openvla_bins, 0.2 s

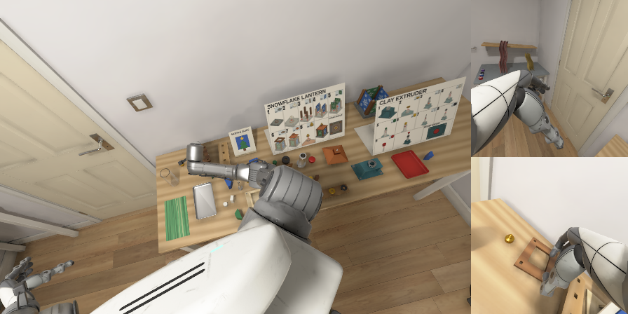R -210 -1 1199, 15 49 86, -36 -78 51, 23, tips 15 22 122, 17 76 123, 7 47 80, -11 44 71. L -546 307 614, 1 -23 97, 100 -4 -2, 104, tips 9 10 133, 25 -112 135, 7 -113 135, -11 -113 131. Base. Camera 1853, -15 -49 -86

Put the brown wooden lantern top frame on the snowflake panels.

127 130 135 127 129 128 54 128 126 128 127 131 129 127 128 130 128 127 130 128 128 128 128 128 128 255 128 128 128 128 128 128 128 128 128 128 128 128 128 128 128
